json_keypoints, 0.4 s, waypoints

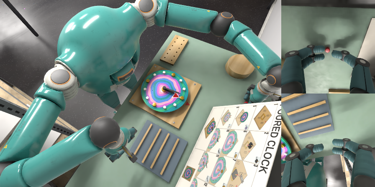R 387 -239 975, 1 1 -100, -1 -100 -1, 20, tips 0 -19 129, 12 18 131, -12 17 130. L 646 257 861, 0 1 -100, 16 -99 -1, 16, tips 0 17 129, 12 -16 131, -12 -16 131. Base. Camera 531 -219 1594, -35 25 -90, 74 67 -10
{"right": {"points": [386.6, -240.1, 1095.0, 387.6, -218.7, 975.2, 387.3, -258.3, 974.7], "thumb": [0.0, -19.2, 129.0], "index": [11.5, 17.9, 130.9], "middle": [-11.5, 17.0, 130.4]}, "left": {"points": [645.5, 255.1, 980.8, 648.6, 239.1, 860.6, 642.8, 274.3, 861.0], "thumb": [0.0, 16.9, 129.2], "index": [11.5, -15.7, 130.5], "middle": [-11.5, -15.9, 130.7]}, "base": [0.0, 0.0, 0.000]}

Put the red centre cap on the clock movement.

{"right": {"points": [387.0, -239.7, 1094.8, 387.9, -218.4, 975.1, 387.7, -258.0, 974.6], "thumb": [0.0, -20.0, 129.7], "index": [11.5, 18.2, 130.9], "middle": [-11.5, 17.1, 130.3]}, "left": {"points": [645.3, 254.8, 964.9, 648.4, 238.7, 844.6, 642.6, 274.1, 845.1], "thumb": [0.0, 17.0, 129.3], "index": [11.5, -15.9, 130.7], "middle": [-11.5, -16.1, 130.9]}, "base": [-0.1, 0.0, 0.000]}
